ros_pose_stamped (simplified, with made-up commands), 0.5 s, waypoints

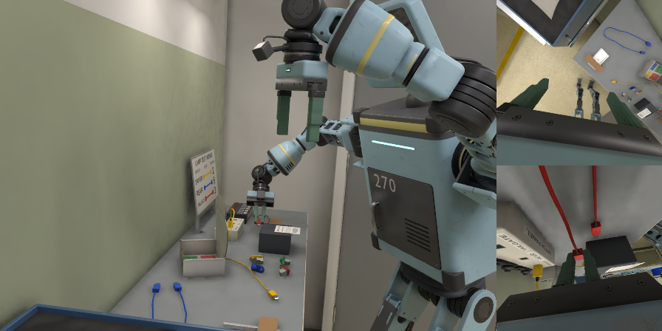R 276 -561 64, 26 61 -75, -93 38 -1, 17. L 538 234 486, 0 0 -100, 0 -100 0, 110. Base. Camera 876 906 542, -34 -93 -16, -94 34 5
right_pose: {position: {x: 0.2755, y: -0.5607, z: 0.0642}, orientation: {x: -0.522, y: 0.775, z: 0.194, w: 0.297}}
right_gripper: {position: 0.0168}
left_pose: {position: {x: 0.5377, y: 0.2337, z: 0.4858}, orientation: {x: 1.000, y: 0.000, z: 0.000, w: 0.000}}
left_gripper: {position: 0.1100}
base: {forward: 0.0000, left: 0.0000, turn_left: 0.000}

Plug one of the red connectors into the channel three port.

right_pose: {position: {x: 0.2739, y: -0.5896, z: 0.2142}, orientation: {x: -0.543, y: 0.828, z: 0.092, w: 0.105}}
right_gripper: {position: 0.0000}
left_pose: {position: {x: 0.5377, y: 0.2338, z: 0.4857}, orientation: {x: 1.000, y: 0.000, z: 0.000, w: 0.000}}
base: {forward: 0.0001, left: 0.0000, turn_left: 0.000}
